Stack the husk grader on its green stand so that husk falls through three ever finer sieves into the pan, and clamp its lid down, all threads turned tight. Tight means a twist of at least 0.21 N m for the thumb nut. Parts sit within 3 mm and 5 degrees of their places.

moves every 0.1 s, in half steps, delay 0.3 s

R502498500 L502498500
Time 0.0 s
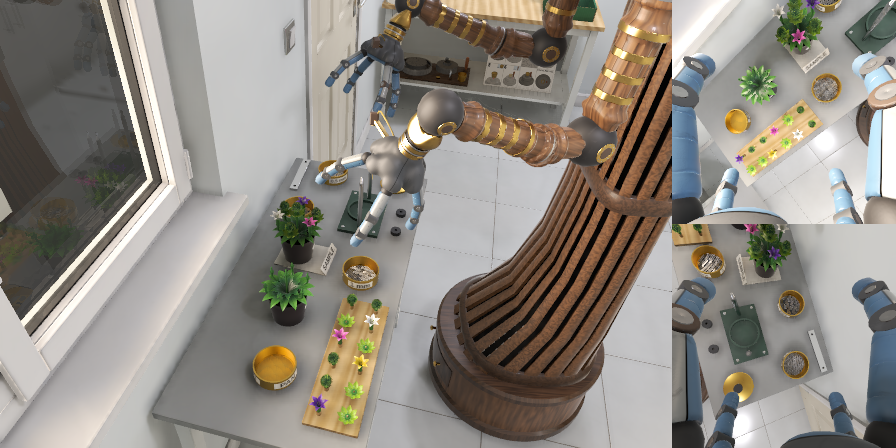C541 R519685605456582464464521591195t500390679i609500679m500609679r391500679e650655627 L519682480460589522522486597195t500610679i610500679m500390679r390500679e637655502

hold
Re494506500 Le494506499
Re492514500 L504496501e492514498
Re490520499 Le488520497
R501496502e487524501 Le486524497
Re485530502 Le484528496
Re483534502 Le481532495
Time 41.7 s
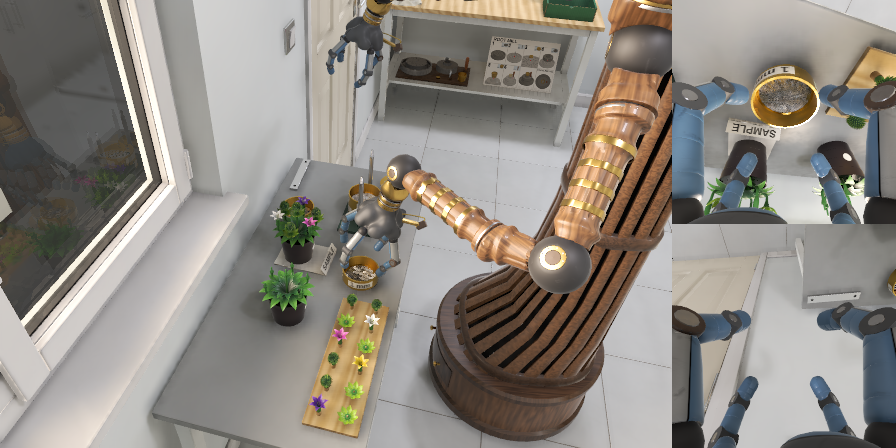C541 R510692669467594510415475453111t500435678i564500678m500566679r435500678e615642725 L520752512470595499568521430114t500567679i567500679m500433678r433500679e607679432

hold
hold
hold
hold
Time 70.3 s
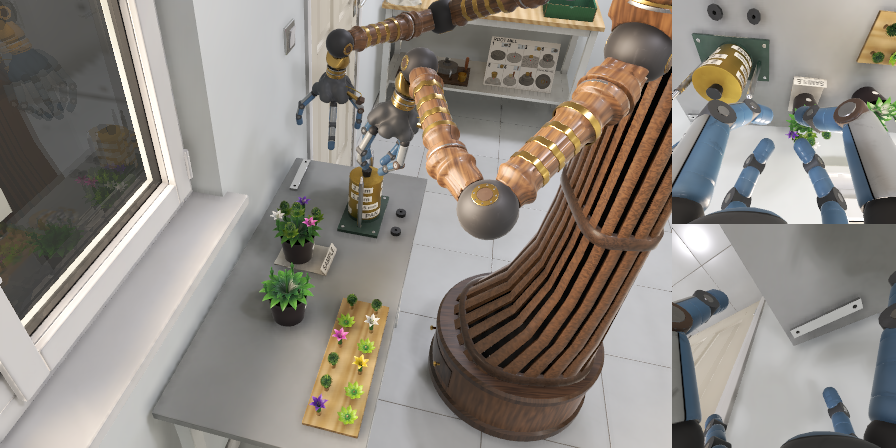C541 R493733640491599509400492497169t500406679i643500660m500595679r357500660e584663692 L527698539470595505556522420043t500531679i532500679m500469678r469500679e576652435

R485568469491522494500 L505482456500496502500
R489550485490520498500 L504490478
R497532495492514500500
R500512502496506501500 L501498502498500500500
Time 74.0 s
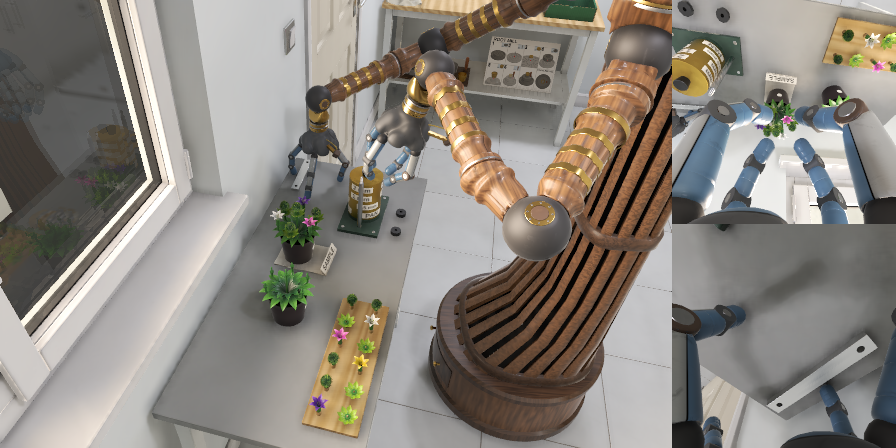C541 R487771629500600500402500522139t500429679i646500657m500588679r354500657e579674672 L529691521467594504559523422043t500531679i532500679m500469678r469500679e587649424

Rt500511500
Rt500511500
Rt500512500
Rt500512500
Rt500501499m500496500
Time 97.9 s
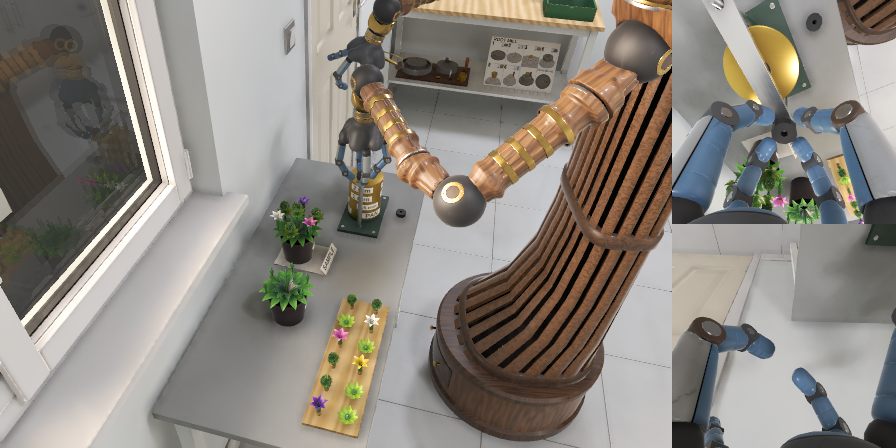C541 R512706658466594507421475445036t500472663i646500657m500528662r354500657e611636726 L520723564500600500595500530037t500529679i529500679m499472679r472500679e569679475

L502500499498396501500e527538538
L502500499498398501500t500495500i495500500m501505500r505500500e519528532
L502500499500402500500t500490500i490500500e510514519
L502498499500416500500t500495500i495500500m500505500r505500500e502504507
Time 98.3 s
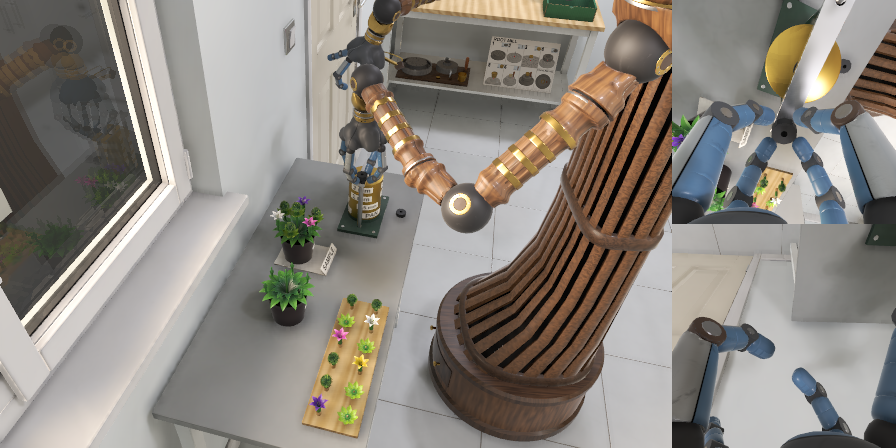C541 R512706658466594507421475445036t500472663i646500657m500528662r354500657e611636726 L520723563500600501545499589037t500529679i529500679m499472679r472500679e576688483

L502498499500452502500t500500499m500505500r505500500
Lt500496498i495499497m500503498r503500498
Lt500491497i488499495m500509495r509500495
Lt500489496i484499493m499513493r513500493
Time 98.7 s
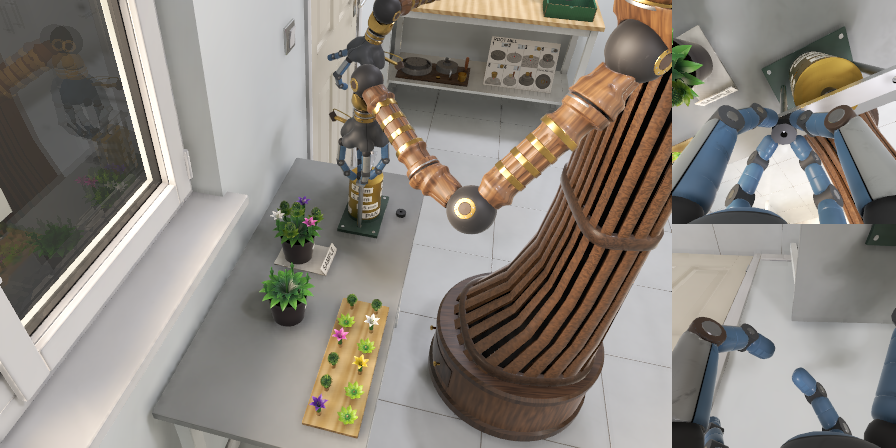C541 R512706658466594507421475445036t500472663i646500657m500528662r354500657e611636726 L520723564500600500480500598028t500523680i525501680m500476680r475500680e578690485

L501498496500514500500t500490495
L503498497500554500500t500489494i484499491m500515492r515500492e477474478
L503498497500590500500t500488493i482500490m501517491r516500491
L503498497500604500500t500488494i481500490m501518490r518500491e464454464
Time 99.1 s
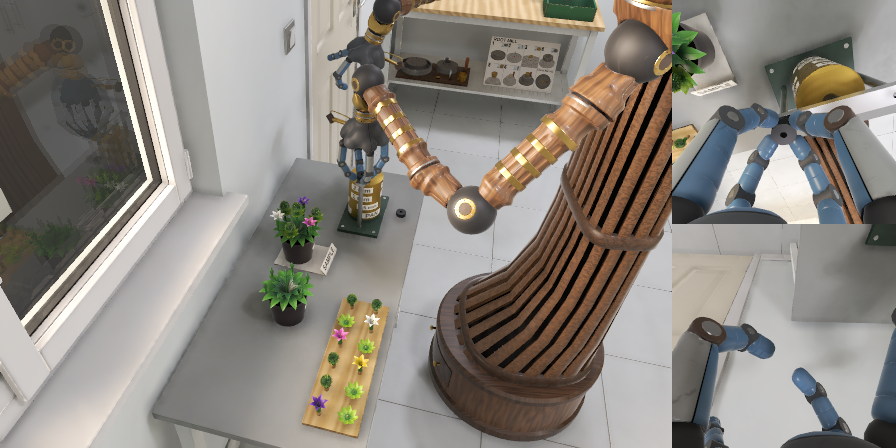C541 R512706658466594507421475445036t500472663i646500657m500528662r354500657e611636726 L520723564500600500478500597025t500522679i523501679m500477679r477500679e578690485

L501498496500608500500
L501498496500608498500r517499491e465450466
L501496496500608498500
L501496496500606500500e468448471
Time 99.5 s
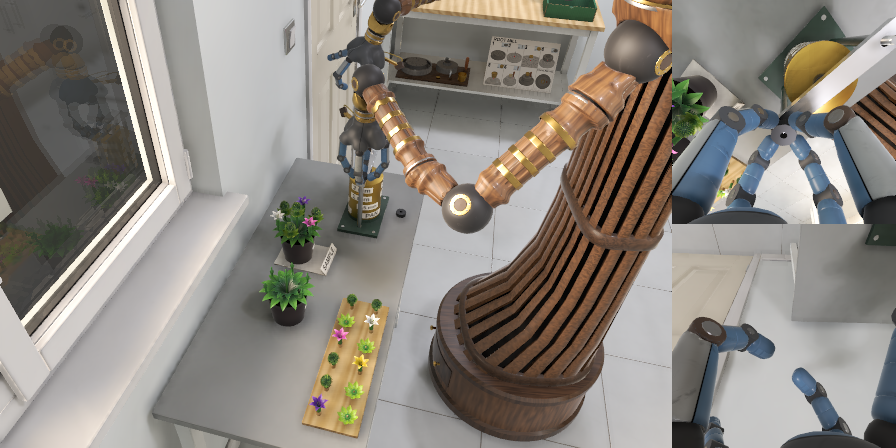C541 R512706658466594507421475445036t500472663i646500657m500528662r354500657e611636726 L520724564499600500543501590025t500521679i522500679m499477679r477501679e571682477

L501498496500606500500
L501498496500604498500e471448478
L501496496500602498500
L501498496502602500500e473450483
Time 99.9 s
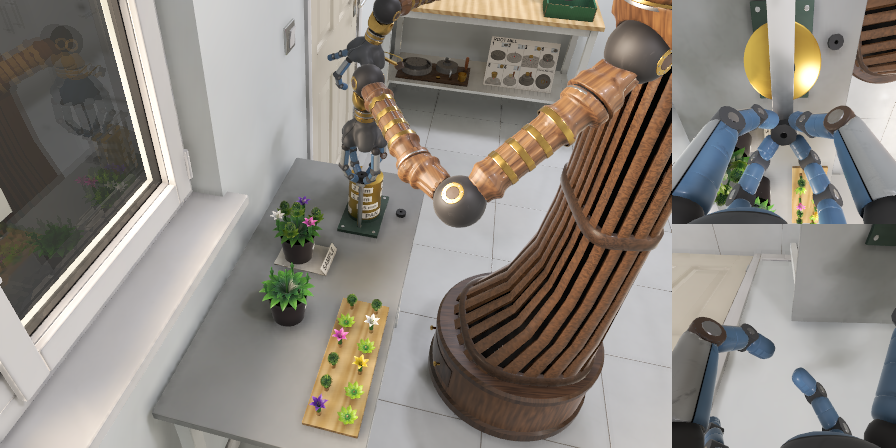C541 R512706658466594507421475445036t500472663i646500657m500528662r354500657e611636726 L520724564500600500591501541025t500521679i522500679m499477679r477501679e566674472

L501498496502598500500
L501498496500574500500i482501490m502518490
L500498498500548500500
L500496498500536500500
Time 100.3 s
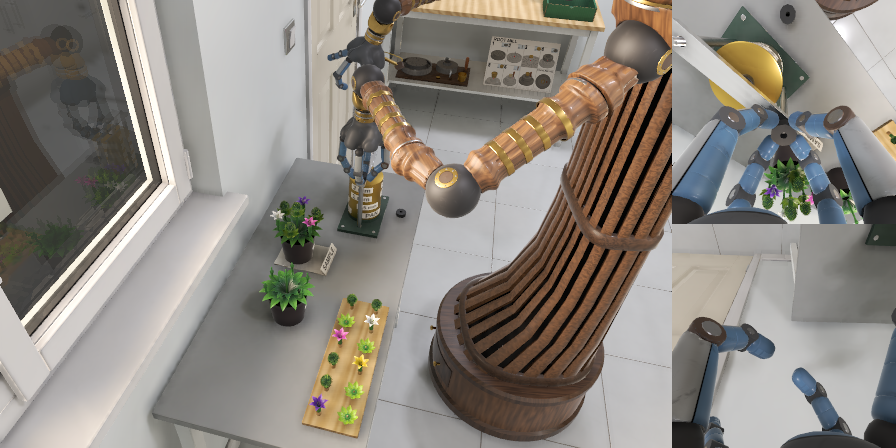C541 R512706658466594507421475445036t500472663i646500657m500528662r354500657e611636726 L520724564500600500590500457025t500521679i523500679m499477679r477500679e560661467

L502498499500500500500
hold
hold
hold
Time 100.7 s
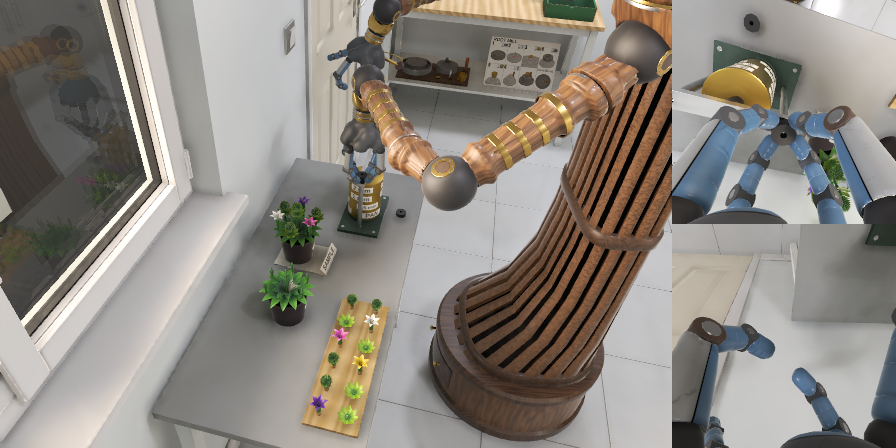C541 R512706658466594507421475445036t500472663i646500657m500528662r354500657e611636726 L520724563500600500570500429025t500521679i523501679m500477679r477500679e558658466

hold
L502498499500504500500t500489494i482499491m501517491r516500491
L502498499500528500500t500492496i487499494m501513494r512500494
L502498499500552500500e486474497
L502498499502560500500t500491496i486499493m501514493r513499494
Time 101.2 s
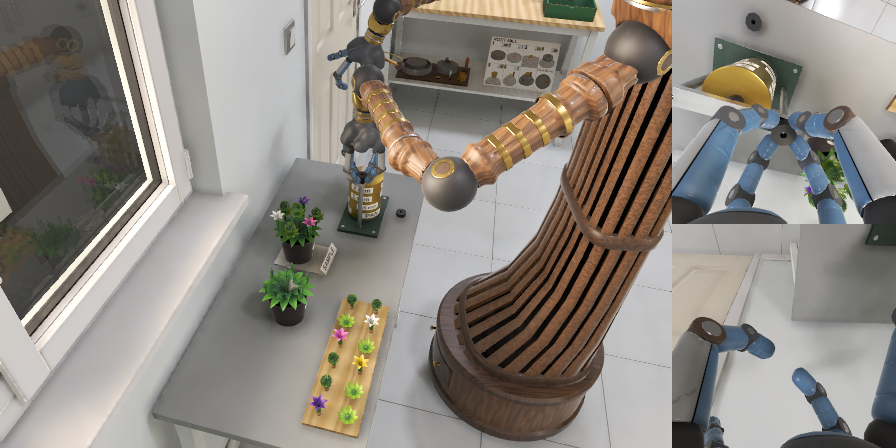C541 R512706658466594507421475445036t500472663i646500657m500528662r354500657e611636726 L520724563500600500574500433025t500521679i523501679m501477679r477500678e558659467

L502498499502558500500t500490495i484499492m501516492r515499493
L502498499500552500500t500488494i482500490m501518490r517499491
L502498499500542500500m502518490r518499490e489478501
L502498499500524500500i482500490
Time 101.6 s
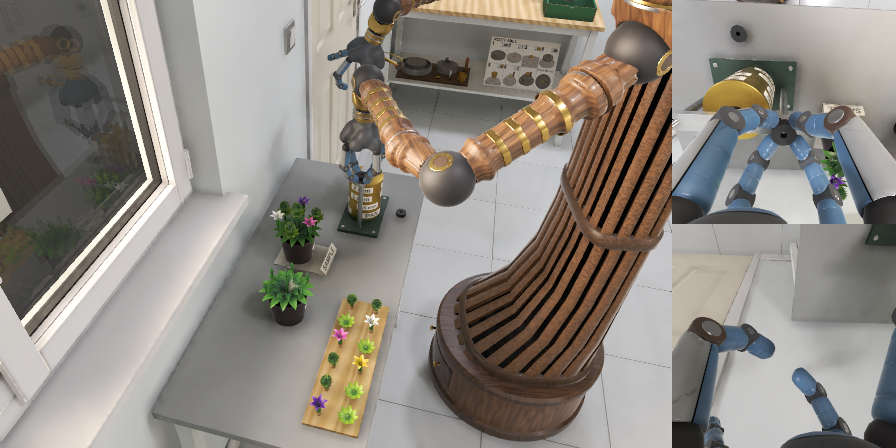C541 R512706658466594507421475445036t500472663i646500657m500528662r354500657e611636726 L520724563500600500545500411025t500522679i523501679m500477679r477500679e556654465

Lt500490495i485500492m502516492r515499492
L502498499t500491495i486499493m502514493r513499493
Lt500490495i484499492m502516492r515499492
L502498499500506500500t500492496i487499494m502513494r512499494
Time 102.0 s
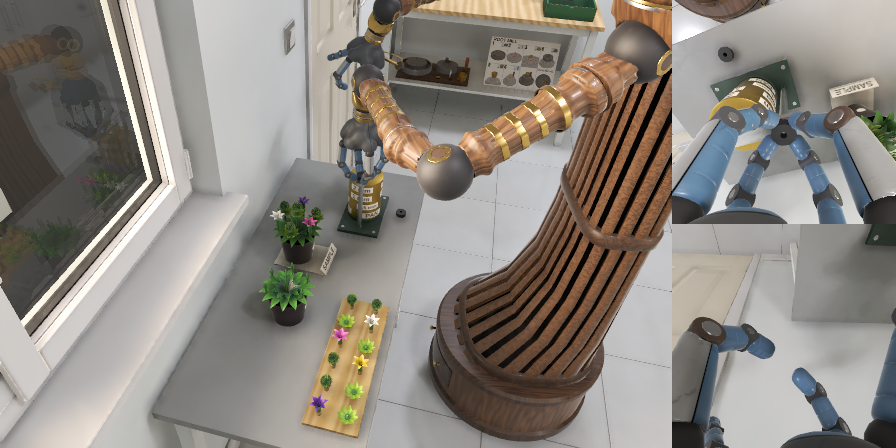C541 R512706658466594507421475445036t500472663i646500657m500528662r354500657e611636726 L520724563500600500521500402025t500521679i523501679m500477679r477500679e555651465

L502498499500542500500
L502498499502580500500m502513493
L502500499502596500500t500490495i485500492m502515492r514499493e484460498
L502498499500598500500t500489494i483500491m502517491r516499491
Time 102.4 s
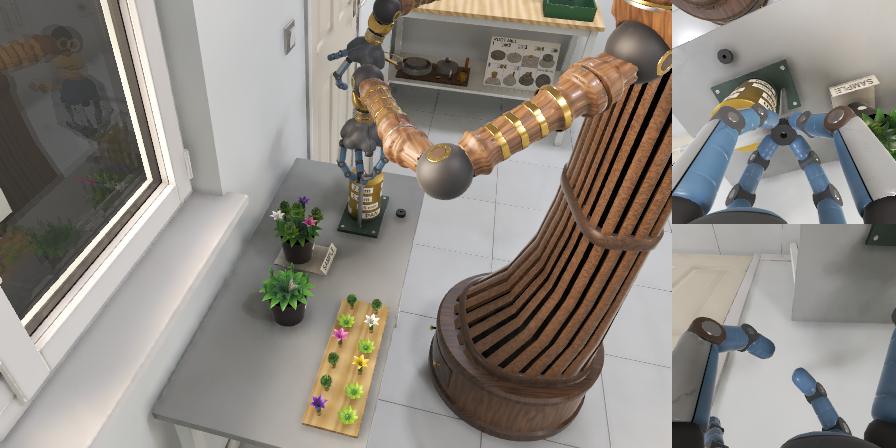C541 R512706658466594507421475445036t500472663i646500657m500528662r354500657e611636726 L520724563500600499508499400025t500522679i523501679m500477679r477500679e554649465

L502498499500600500500t500488494i481500490m502518490r518499491
L502498499500600500500i482499490e487466503
L504498499500598500500r517499491
L504498499500598500500
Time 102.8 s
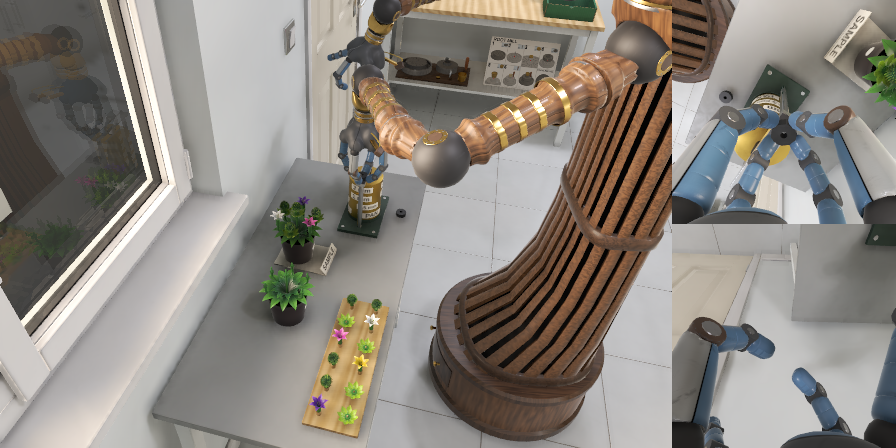C541 R512706658466594507421475445036t500472663i646500657m500528662r354500657e611636726 L520724563500600500439500421025t500522679i523501679m500477678r477500678e551641465

L502498499500598500500e488468505
L502498499500598500500
L504498499500596500500
L505498497500594498500e493476504
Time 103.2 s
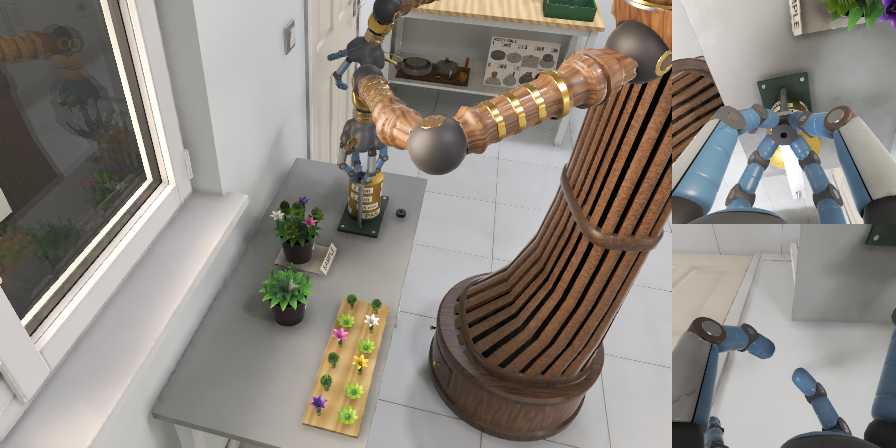C541 R512706658466594507421475445036t500472663i646500657m500528662r354500657e611636726 L520724564500600499401499484025t500522679i523501679m500477678r477500678e549634465

L503498497500594498500i482499491m501517491
L503498497500594500500t500494497i491499496m501508496r508500496e492474506
L503498497500594500500t500501500i500500501m500501500r500500501
L503498497500580500500i501500500m500499500r499500500
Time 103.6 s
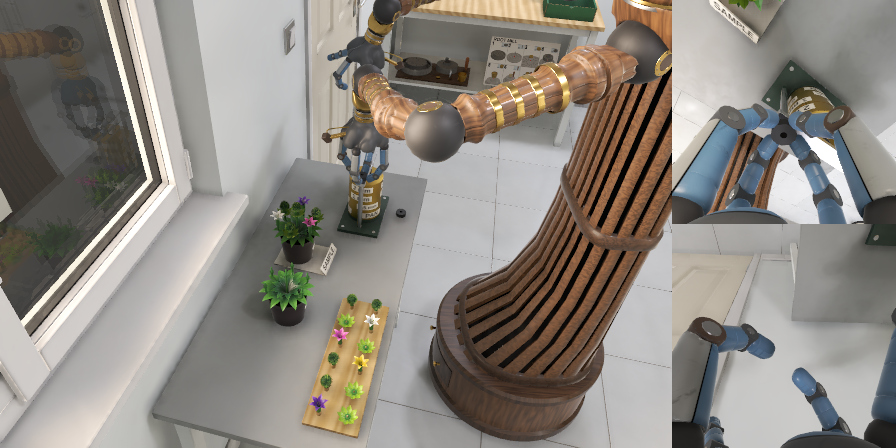C541 R512706658466594507421475445036t500472663i646500657m500528662r354500657e611636726 L520724564500600499416500554025t500522679i523501679m501477678r477500678e547628466

L502500499500544498500t500501500i501500500m500498500r499500500
L502500499t500501499i502500499m500498499r498499499
Lt500503499i503500499m500497499r497499499
Lt500506500i504500499m500496500r495499500
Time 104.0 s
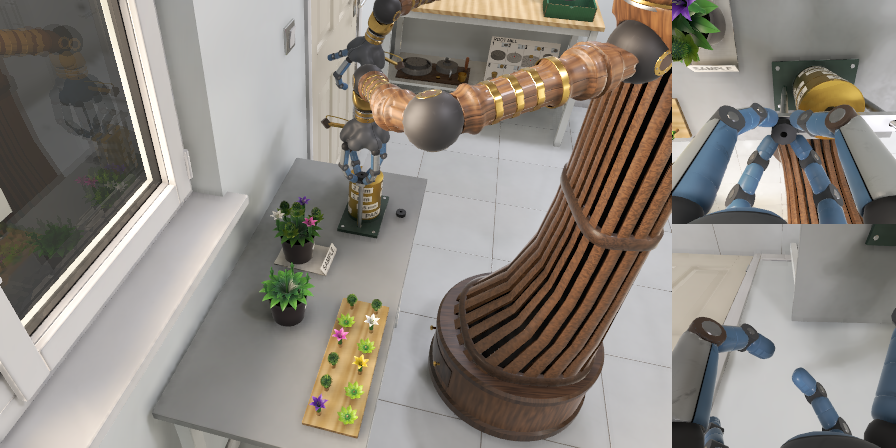C541 R512706658466594507421475445036t500472663i646500657m500528662r354500657e611636726 L520724564499600500455500589028t500524679i525501680m500476679r475501679e546624467

Lt500504500r497500500
L503498497502496500500i502499500
L503498497502490500500i500499500
L501498496500466500500e500502502
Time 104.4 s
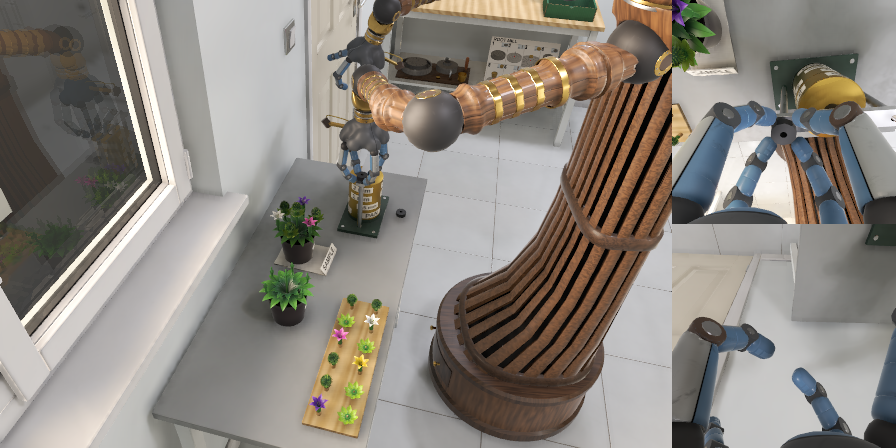C541 R512706658466594507421475445036t500472663i646500657m500528662r354500657e611636726 L520724564500600500456501590038t500529679i529501679m500472678r471500678e546624467

L500498498500432500500
L500498498500410502500
L502498499500404500500
L503498497500404500500e506526500
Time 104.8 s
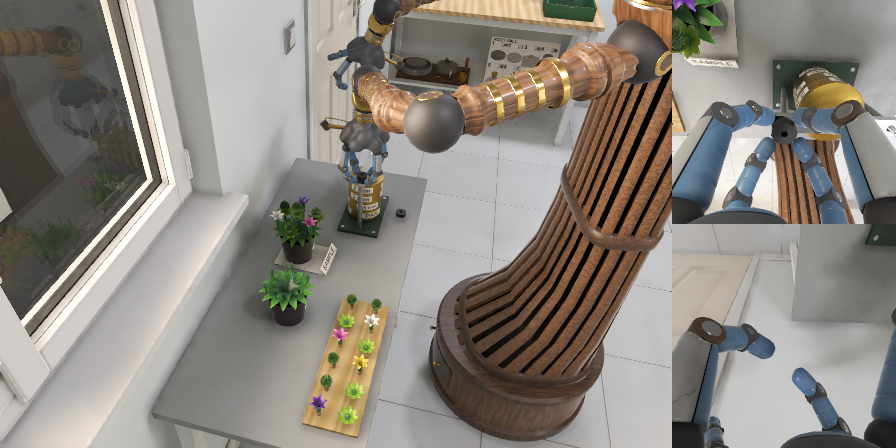C541 R512706658466594507421475445036t500472663i646500657m500528662r354500657e611636726 L520724563500600500433500574038t500529679i529500679m500471679r471500678e546625466

L502498499500404500500
L502500499500406500500
L502500499500406500500e506528501
L502498499500404500500
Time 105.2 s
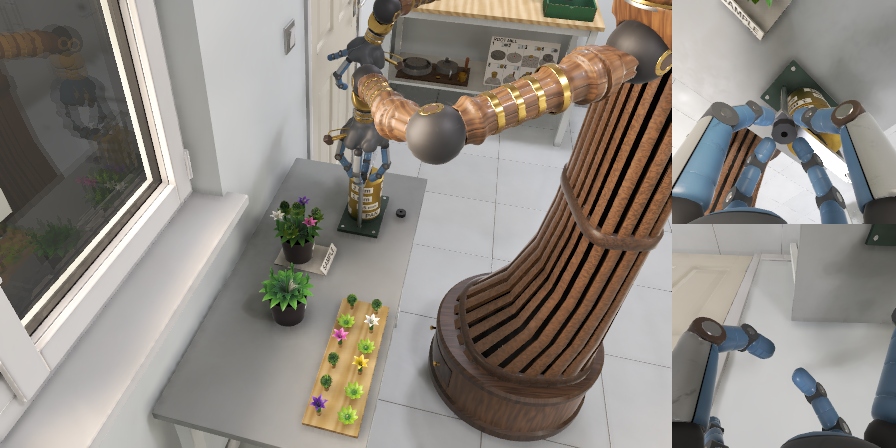C541 R512706658466594507421475445036t500472663i646500657m500528662r354500657e611636726 L520723563500600500402500520038t500529679i529500679m500471679r471500678e548630465

L502498499500404500500
L502500499500406500500e509532504
L503500497500404500500
L500500498500402500500
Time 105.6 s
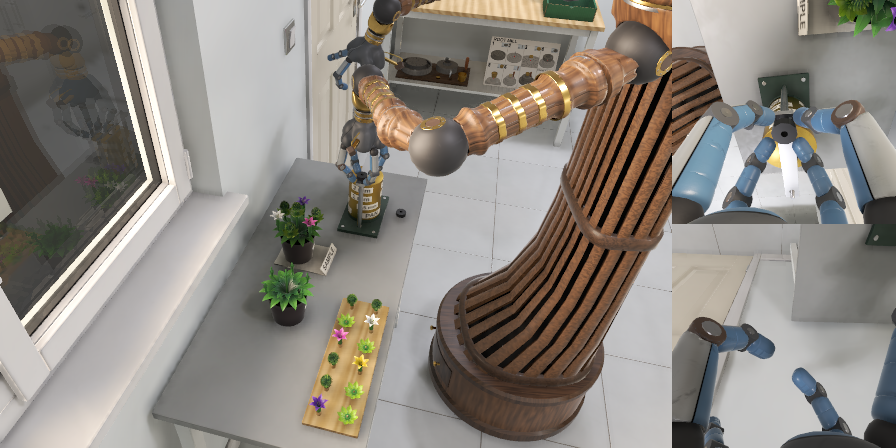C541 R512706658466594507421475445036t500472663i646500657m500528662r354500657e611636726 L520723564500600501419500442038t500529679i529500679m500471679r471500678e550638464

L500500498500400500500e511536507
L502500499500400500500
L502498499500400500500
L502498499500402500500e512536511
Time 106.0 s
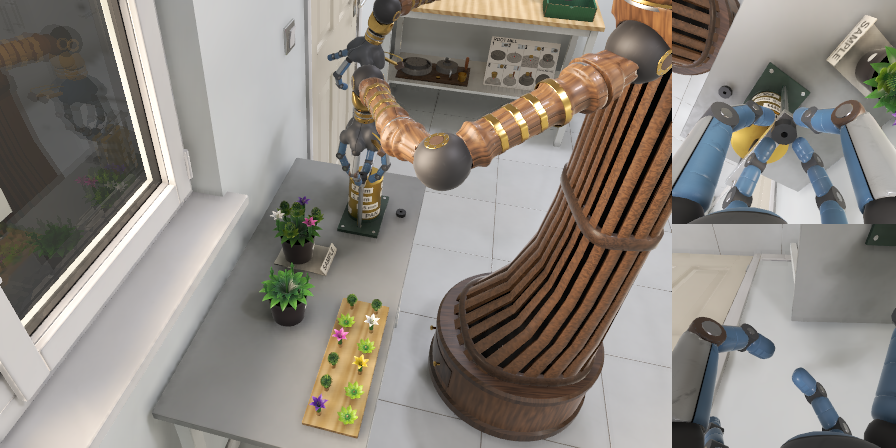C541 R512706658466594507421475445036t500472663i646500657m500528662r354500657e611636726 L520724564500600501480501402038t500529679i529500679m500471679r471500678e553646464

L502500499500402500500
L502500499500400500500
L503500497500400500500e517542515
L503498497500400500500
